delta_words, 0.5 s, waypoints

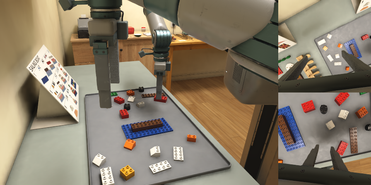R 93 415 868, 0 100 -1, 14 1 99, 43. L -70 204 457, 0 100 0, 4 0 100, 128. Camera 1295, 0 42 91, 100 0 0

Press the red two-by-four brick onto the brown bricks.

R right 18 down 22 away 82 tipaway 1 cw 13 L right 0 tipaway 0
